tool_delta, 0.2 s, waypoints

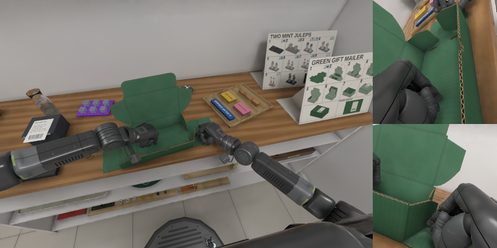R 50 553 399, -66 69 30, -30 -61 74, 0, tips 21 44 80, 18 45 123, 6 44 74, -10 40 66, -22 39 60. L -139 568 366, 5 98 17, -73 15 -67, 0, tips 21 -44 80, 17 -51 125, 6 -44 75, -10 -40 66, -22 -39 60. Base. Head -12 48. Camera 1384, 1 77 64, 100 -1 0

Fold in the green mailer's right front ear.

R517512505518503501500t500500500i500503501m500500500r500500500l500500500 L502502509499500500500t500501501i498490502m500500500r500500500l500500500 B500500500
